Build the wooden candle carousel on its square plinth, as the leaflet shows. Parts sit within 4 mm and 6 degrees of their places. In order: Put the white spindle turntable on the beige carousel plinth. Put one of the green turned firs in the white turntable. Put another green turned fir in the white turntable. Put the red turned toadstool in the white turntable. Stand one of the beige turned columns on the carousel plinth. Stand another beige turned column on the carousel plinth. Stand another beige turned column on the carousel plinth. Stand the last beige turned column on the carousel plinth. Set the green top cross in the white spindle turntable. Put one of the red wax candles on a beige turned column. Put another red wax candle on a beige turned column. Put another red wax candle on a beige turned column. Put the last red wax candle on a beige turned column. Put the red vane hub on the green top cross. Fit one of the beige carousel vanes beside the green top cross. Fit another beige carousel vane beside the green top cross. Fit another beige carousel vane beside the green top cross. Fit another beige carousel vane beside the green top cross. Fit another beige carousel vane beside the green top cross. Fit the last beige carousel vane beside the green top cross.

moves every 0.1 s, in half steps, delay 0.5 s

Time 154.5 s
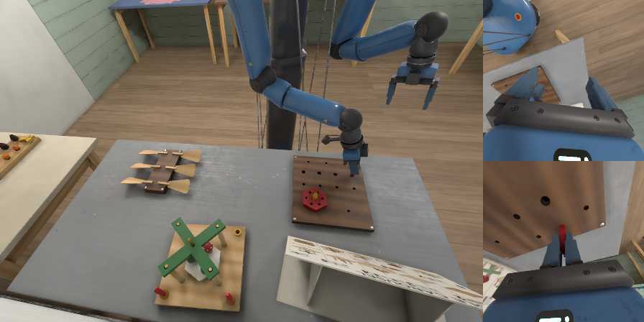C549 R591674378532594486541500591013e509606433 L629626410509598483578482441094e590605483

R396486489500528500500
R390488485500526500500
R391488481499526503500
R391490476499524503500
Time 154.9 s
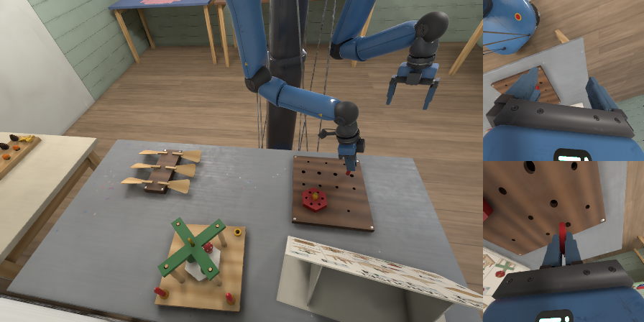C549 R584668377530594483549500587013e504607435 L629627410509598483578482441094e590605483

R392490474501522502500
R392492467500522500500
R394494460498522501500
R395494453499522503500
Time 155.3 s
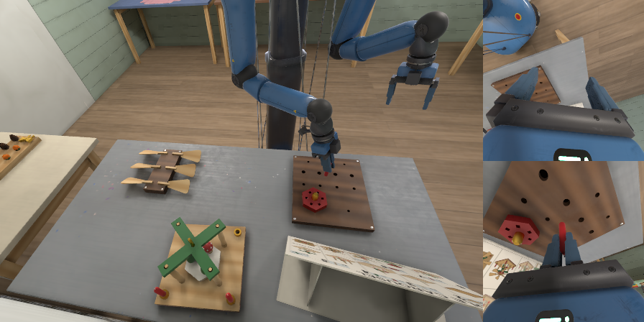C549 R558664374526594477568500573013e491607447 L629626410509598483578482441094e590605483

R400494449499522503500
R404496442499522503500
R406496436501522502500
R409498431501522502500
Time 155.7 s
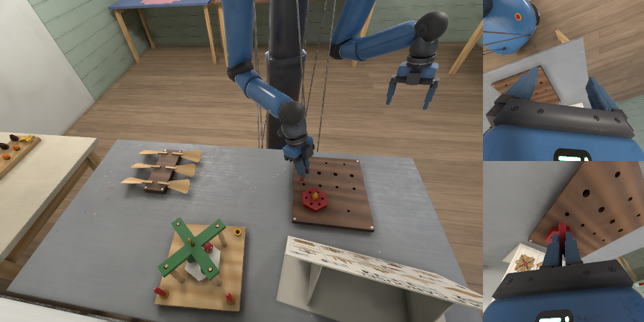C549 R535662366522594473579499561013e489607455 L629626410509598483578482441094e590605483

R409500427501522502500
R412500422498524501500
R416500422498526501500
R422502422501528502500
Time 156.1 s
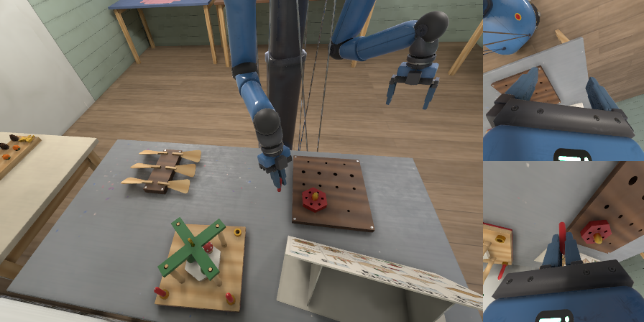C549 R516661356517594470587500549013e492607453 L629626410509598483578482441094e590605483

R428506426501530502500
R442510440499526503500
R458514456498520501500
R478518476500512500500
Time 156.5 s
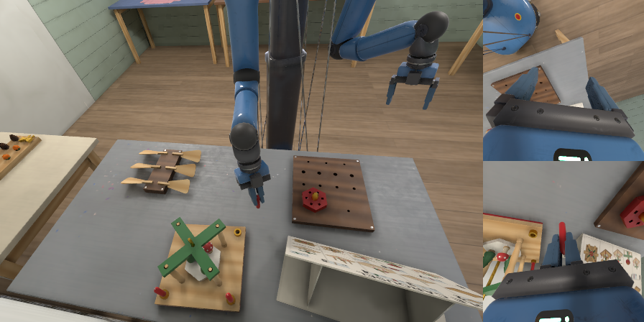C549 R495661338511594467595499531013e494607437 L629626410509598483578482441094e590605483

R493520492
R500514500
hold
hold
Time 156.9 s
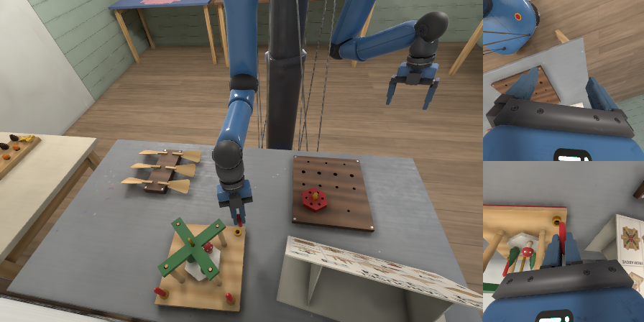C549 R483663325505594466599500514013e492606425 L629626410509598483578482441094e590605483

hold
hold
R500502500
R500504500
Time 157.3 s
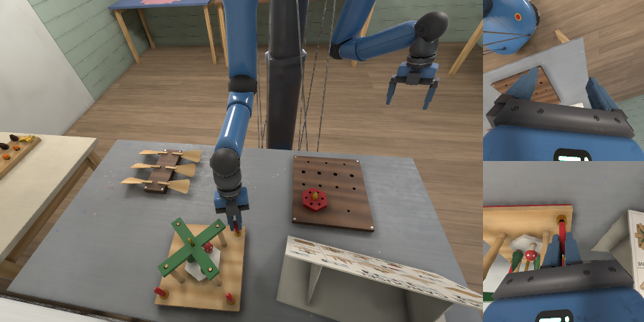C549 R481667323504594466599500510013e491605422 L629626410509598483578482441094e590605483

R500508500503500501500
R500514500
R500518500500500500500
R500516500
R500510500
hold
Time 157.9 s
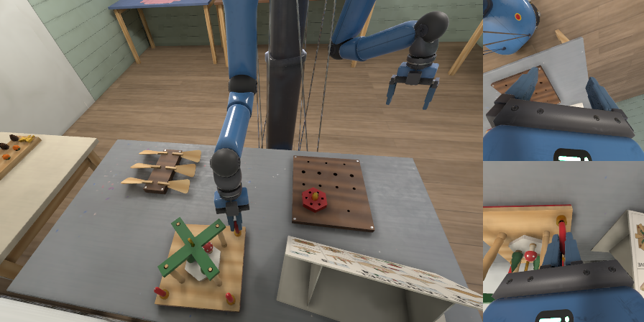C549 R481667323504594466599500510013e491605422 L629626410509598483578482441094e590605483

hold
hold
R500502500500500500510
R500502500500500500508
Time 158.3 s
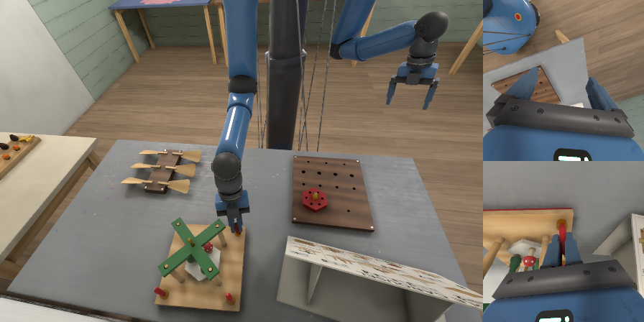C549 R481671323503594467599500510013e491605421 L629626410509598483578482441094e590605483

hold
hold
hold
hold
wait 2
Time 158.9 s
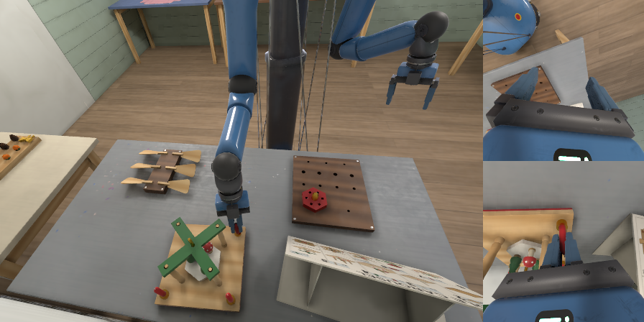C549 R481671323503594467599500510013e491605421 L629626410509598483578482441094e590605483

R500486500
R500472500
R498454501
R503444503
R526446512506500500500
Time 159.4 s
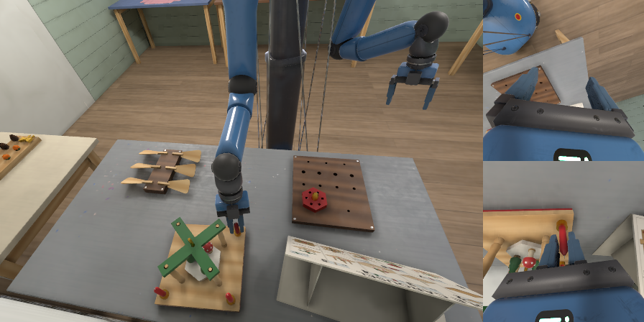C549 R481671323503594467599500510021e491605421 L629626410509598483578482441094e590605483

R553456523513498500518
R578474531513496501500
R592492536513498501500
R595504540513498501500
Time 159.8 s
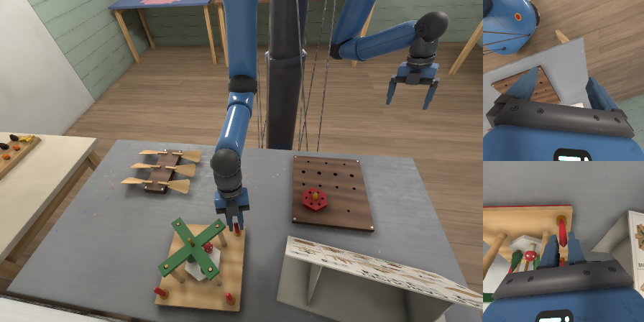C549 R481663323503594467599500510021e491605422 L629626410509598483578482441094e590605483

R597506539513498501500
R597508539511498500500
R595512540511498500500
R593514538513498500500
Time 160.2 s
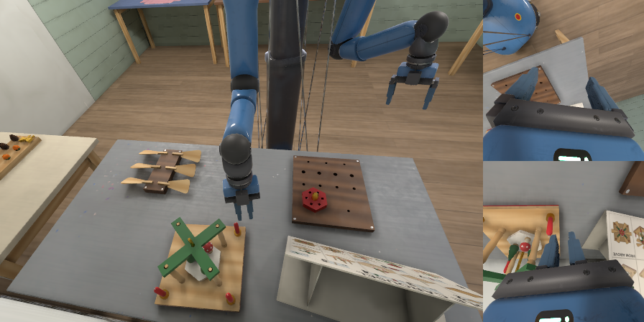C549 R494656329503597474599500512036e495606424 L629626410509598483578482441094e590605483

R595516538513498500500
R595518538511496500500
R592520536511496500500
R578522531513498500500
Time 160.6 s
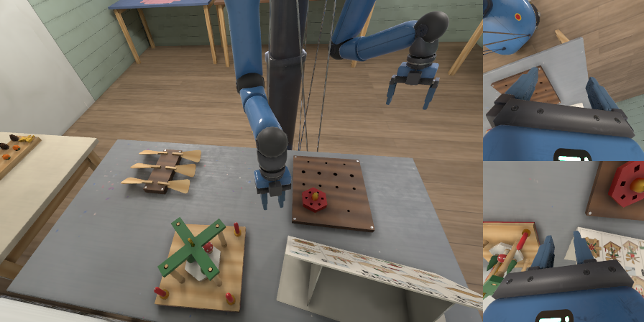C549 R513657337502598482599501512039e498606426 L629626410509598483578482441094e590605483

R563524526513498500500
R543522518508498499500
R525518510506498500500
R510510505
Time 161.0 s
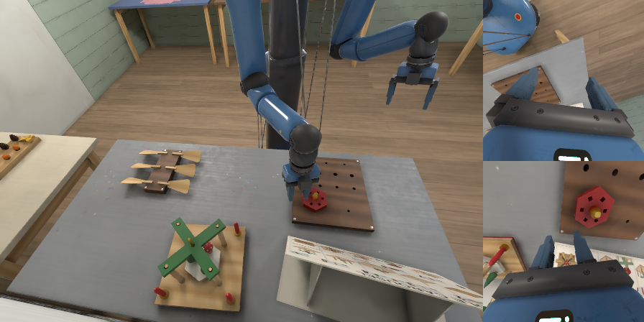C549 R536661347500600491599501515039e504605424 L629626410509598483578482441094e590605483

hold
hold
hold
R500508500
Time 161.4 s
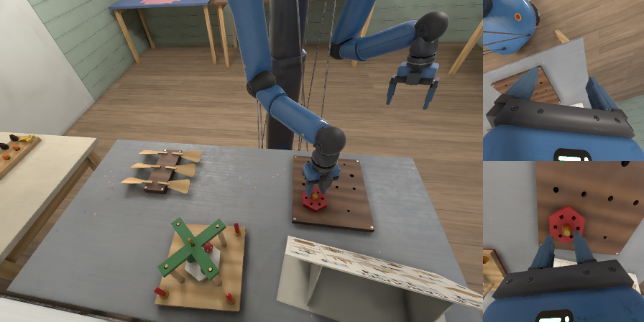C549 R548666352500600499599500516039e508604421 L629626410509598483578482441094e590605483

R500520500
R500528500
R500532500
R498528501
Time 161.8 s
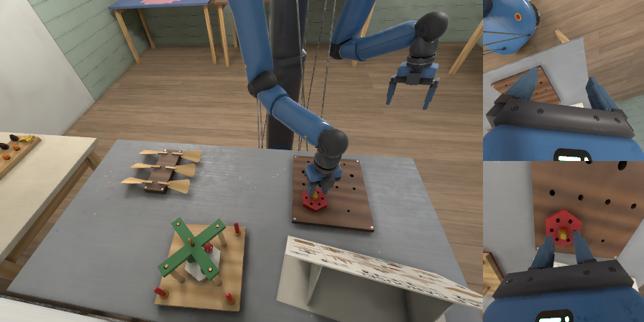C549 R549667352500600500599500516039e508604421 L629626410509598483578482441094e590605483

R500522500
R500512500
hold
hold
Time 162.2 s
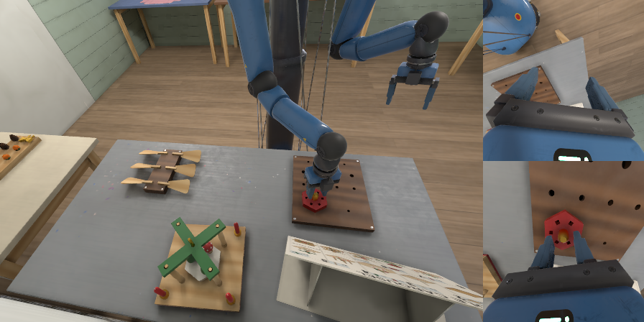C549 R549671352500600500599500516039e508604420 L629626410509598483578482441094e590605483

R500498500500500500461
hold
hold
hold
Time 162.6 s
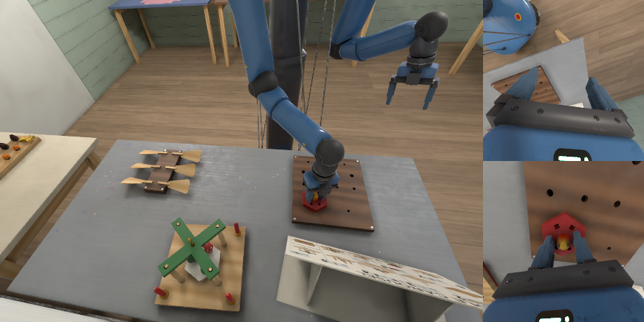C549 R549676352500600500599500516039e508603420 L629626410509598483578482441094e590605483

hold
hold
hold
hold
R500488500
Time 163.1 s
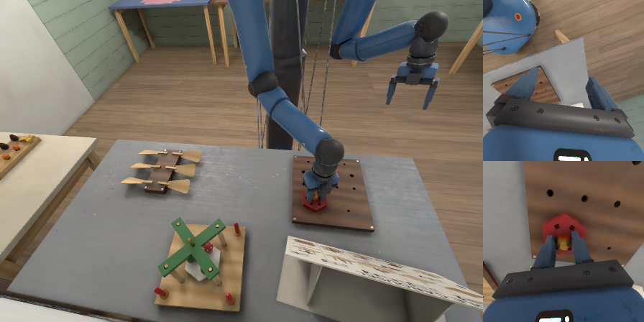C549 R548676352500600500599500516027e508603420 L629626410509598483578482441094e590605483

R500474500
R497466499500502500500
R493462498500504500500
R479452490500510500500
R463442481500518500500
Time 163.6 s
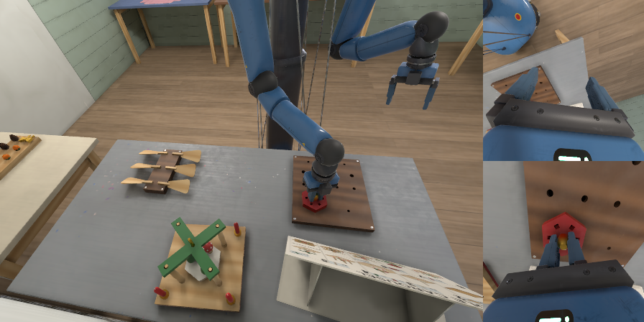C549 R548675352500600500599500516020e508603420 L629626410509598483578482441094e590605483

R442438470500526500500
R429438464501528502500
R422440461501528502500
R418442458500526500500
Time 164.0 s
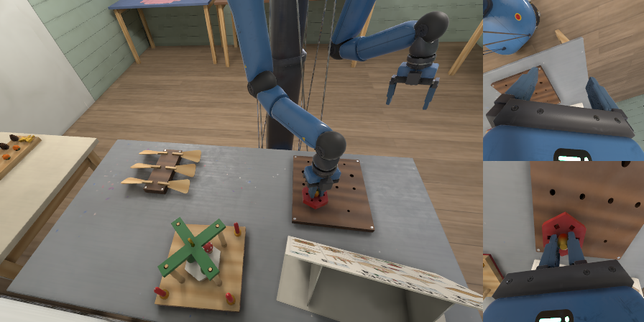C549 R547667352500600500599500514020e507604421 L629626410509598483578482441094e590605483

R416446456500524500500
R415448454501522502500
R413450455501522502500
R413452455501522502500
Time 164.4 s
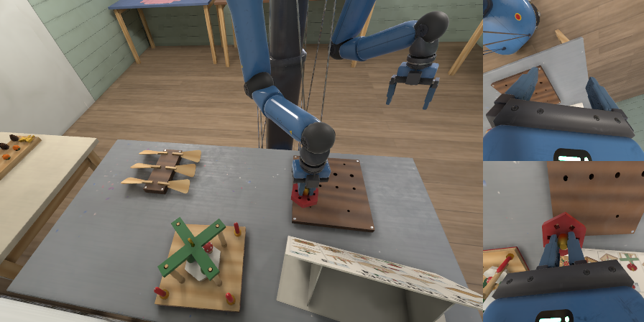C549 R532652344500600500600500492020e504603418 L629626410509598483578482441094e590605483

R413456453498520501500
R414458451496520501500
R413458449496522501500
R413460449496522501500
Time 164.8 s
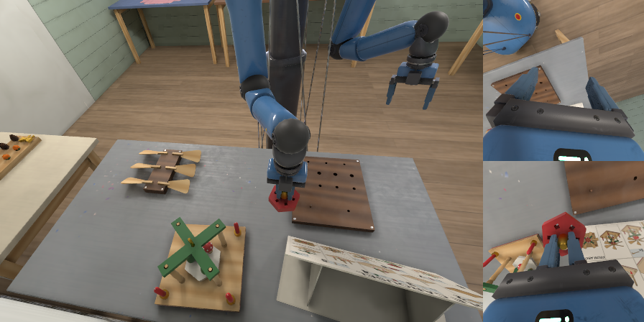C549 R513641334500600500597500475020e500601410 L629626410509598483578482441094e590605483

R410464452498522501500
R409466455500524500500
R406468458502526499500
R405472460504528500500
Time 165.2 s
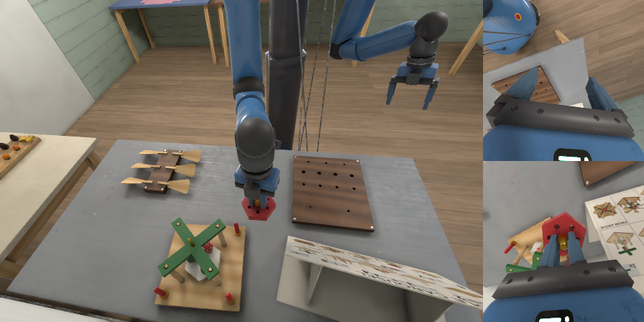C549 R497633324500600499592499461020e496598402 L629626410509598483578482441094e590605483

R411482460503530501500
R422492462500532500500
R443508472498526501500
R463522481498518501500
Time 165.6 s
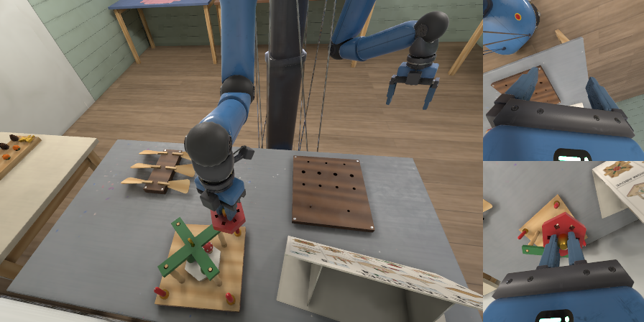C549 R474624312500600499582499443020e486589388 L629626410509598483578482441094e590605483

R484528491498510501500
R497524497
R501514502
R501504502
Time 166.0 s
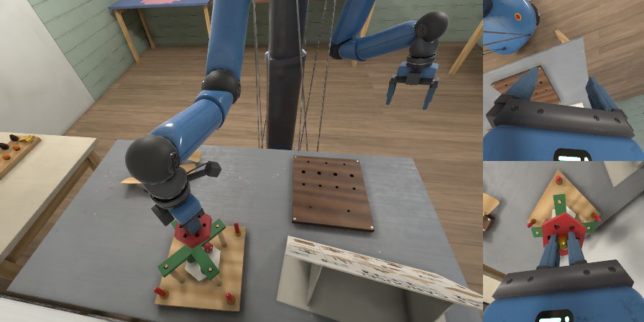C549 R458622304500600501569500428020e479581381 L629626410509598483578482441094e590605483

hold
hold
R500500500
R501504497
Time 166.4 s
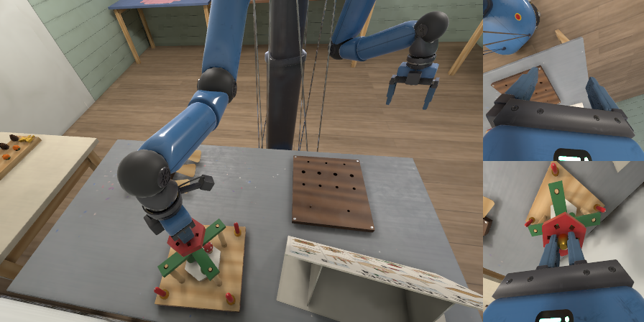C549 R455628303500600500564500424020e476579379 L629626410509598483578482441094e590605483

R501508497
R500512500501500502500
hold
R501502502
hold
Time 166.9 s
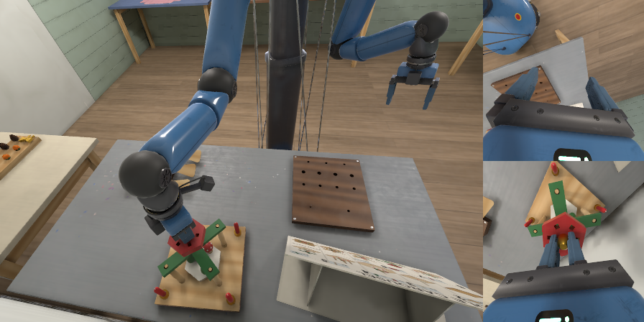C549 R455628303500600500565500424020e476579379 L629626410509598483578482441094e590605483

hold
R500504500
R500510500
R500514500
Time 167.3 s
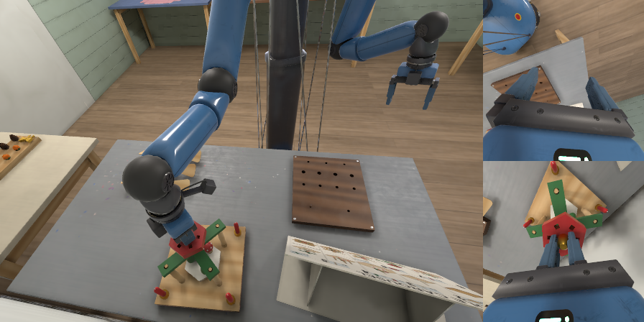C549 R455630303499600500565500424020e477579379 L629626410509598483578482441094e590605483

R500516500
R500514500
R500510500
R500506500
hold
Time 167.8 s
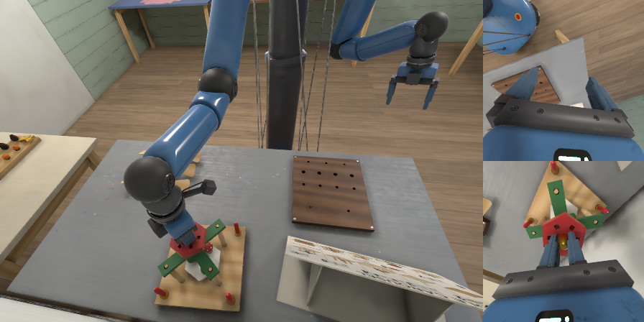C549 R455631303499600500565500424020e477579379 L629626410509598483578482441094e590605483

hold
hold
R500502500500502500510
R500502500500502500508
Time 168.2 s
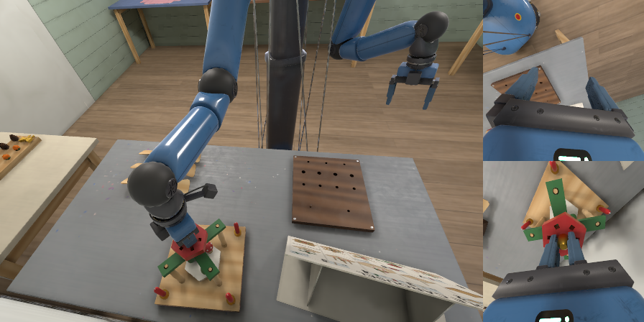C549 R455635302499600500565501424020e477579379 L629626410509598483578482441094e590605483

hold
hold
hold
hold
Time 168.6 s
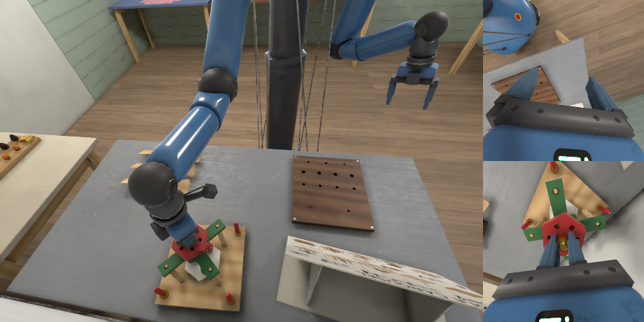C549 R455635302499600500564500423020e477579379 L629626410509598483578482441094e590605483

hold
hold
R500484500
R499470503
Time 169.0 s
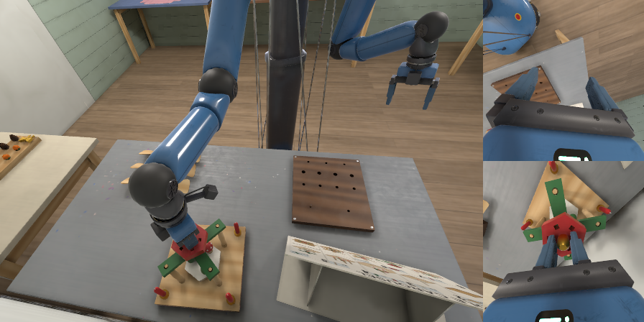C549 R455635302499600500564500423028e477579379 L629626410509598483578482441094e590605483

R496456508500502500500
R489450517500508500500
R472464540500520500500
R458488565500528500500
R449510581500530500500
R444524586500528500500
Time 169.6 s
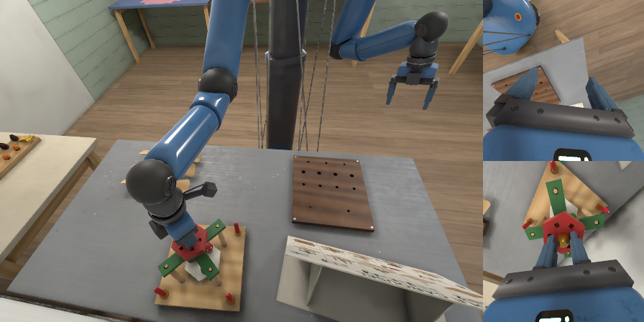C549 R455631303499600500564500423028e477580380 L629626410509598483578482441094e590605483

R444532586500526500500
R446536584501524502500
R447540581501522502500
R449542581500520500500
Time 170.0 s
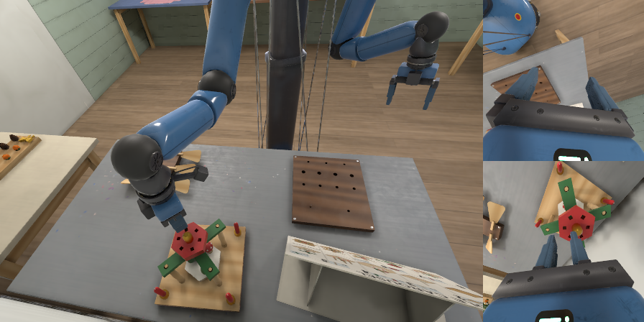C549 R449625311499600499553500415028e475584385 L629627410509598483578482441094e590605483

R449544581500520500500
R449546581501520502500
R448550579503520501500
R449552576501520502500
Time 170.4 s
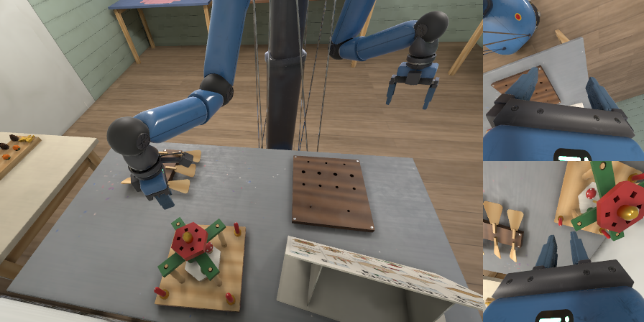C549 R437631329499600499535500406028e472593399 L629626410509598483578482441094e590605483

R451554576501520502500
R453556575501522502500
R454560572501524502500
R456564567501524502500
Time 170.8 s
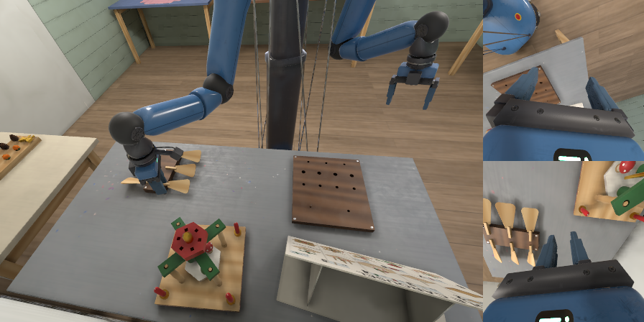C549 R425641347498600499520499402028e472599411 L629626410509598483578482441094e590605483

R465562555501522502500
R475556541501520502500
R483544523501514502500
R491530512
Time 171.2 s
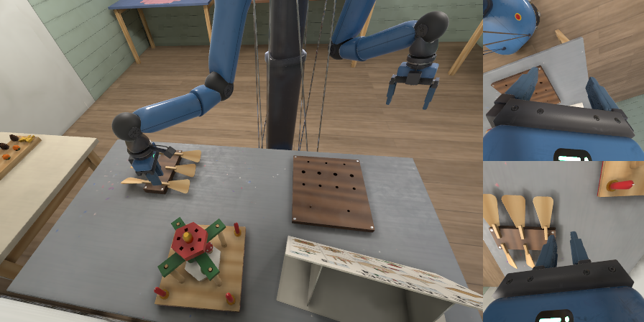C549 R414653364498600500504500400028e471601420 L629626410509598483578482441094e590605483

R497516503500502500500
hold
hold
hold
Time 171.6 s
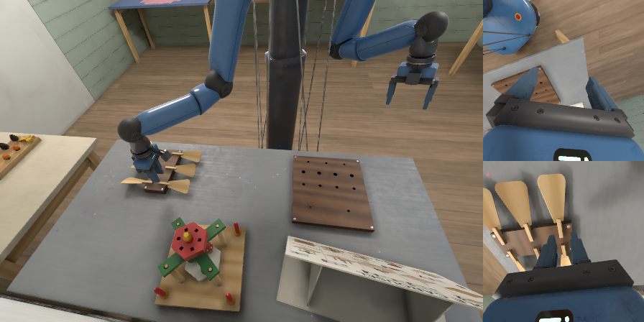C549 R405668377497600501485500401028e470602424 L629626410509598483578482441094e590605483

R501508502
R500518500499500503500
R500528500
R500532500
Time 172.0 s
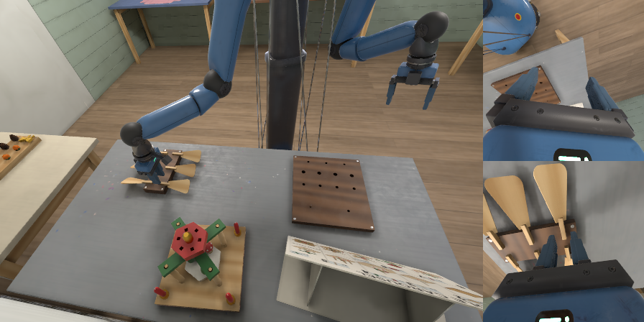C549 R405671377497600501484500401028e470602424 L629626410509598483578482441094e590605483

R500528500
R500522500
hold
R501502502
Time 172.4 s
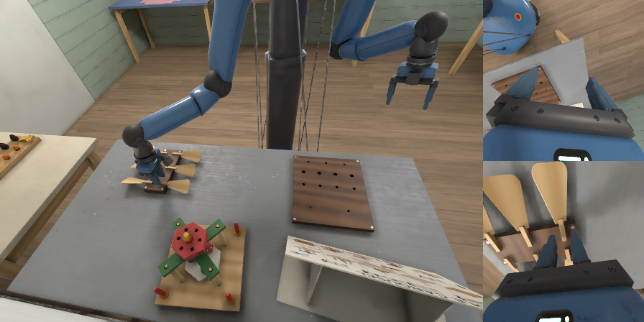C549 R405675377496600500484500401028e470602424 L629626410509598483578482441094e590605483

hold
R500500500500500500472
hold
hold
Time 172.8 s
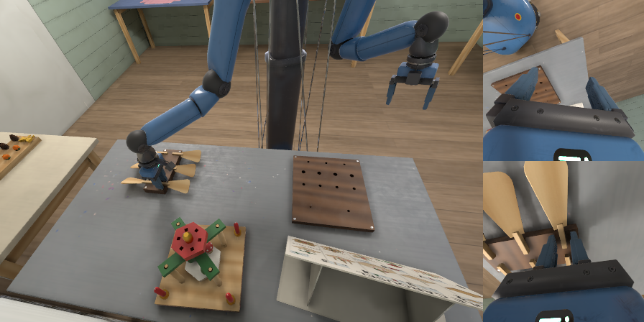C549 R405680377496600501484500401028e469602424 L629626410509598483578482441094e590605483

hold
hold
hold
hold
hold
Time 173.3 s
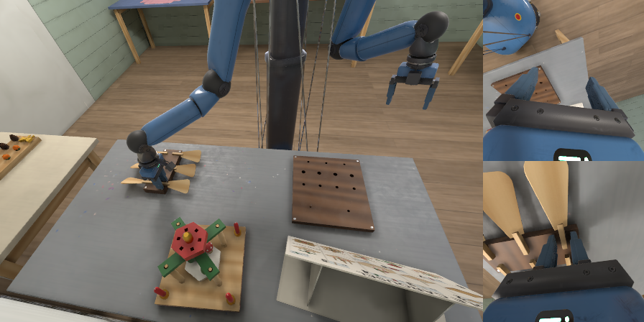C549 R405680378496600500484500401028e469602424 L629626410509598483578482441094e590605483

R500486500
R500472500
R500462500
R500456500
R501444502
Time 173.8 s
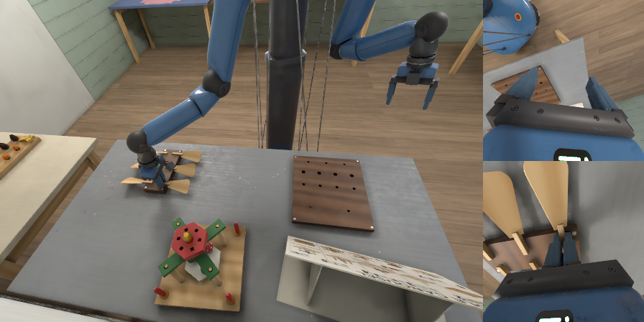C549 R405680377496600500484500401009e469602424 L629626410509598483578482441094e590605483

R500430500
R502414495500502500500
R507402489500506500500
R522408466502518499500
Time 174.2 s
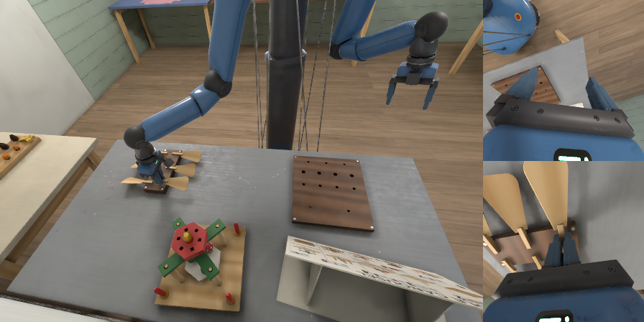C549 R405673377496600500484500401009e470602425 L629626410509598483578482441094e590605483

R538420441501528497500
R547434425499530498500
R551442419500528500500
R549448414498526501500
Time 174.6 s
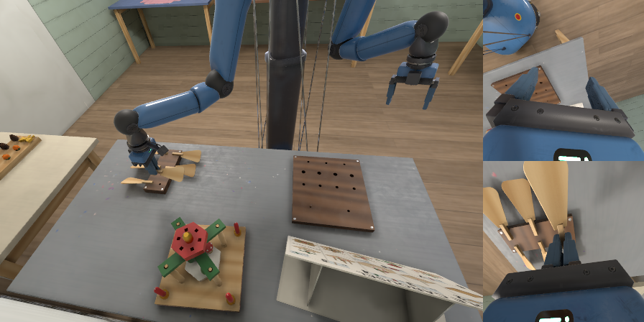C549 R405657377495600500483499402009e471603425 L629626410509598483578482441094e590605483

R546454411496524501500
R545456409494522502500
R545458407494522502500
R547462406494522500500
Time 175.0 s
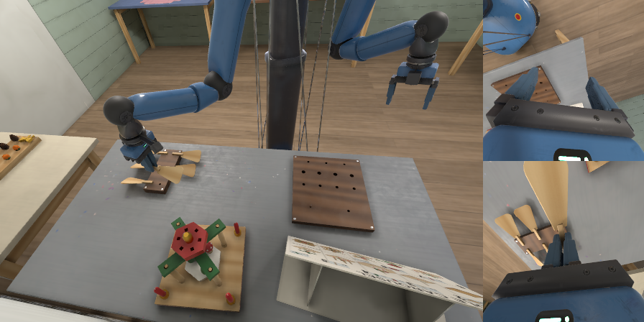C549 R415638362495600501461499408009e470600417 L629626410509598483578482441094e590605483

R551464407494520500500
R554466410496520500500
R559468412499522496500
R564470415502524495500
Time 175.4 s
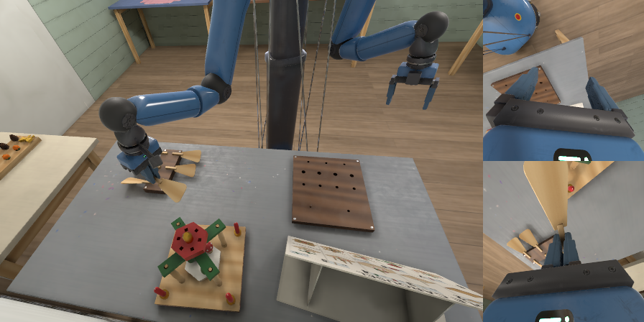C549 R424630344494600499447496415009e470597409 L629626410509598483578482441094e590605483

R568474418504526494500
R568480418505530496500
R565488416505532496500
R556502422501534497500
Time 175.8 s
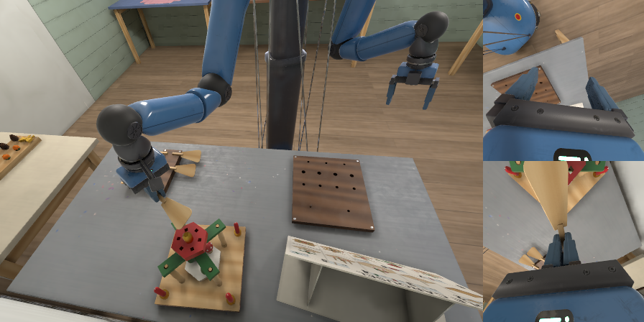C549 R436622324494600498434494425009e471591396 L629626410509598483578482441094e590605483

R544518433500532500500
R526538461498520501500
R508548486497508499500
R499546498497502499500
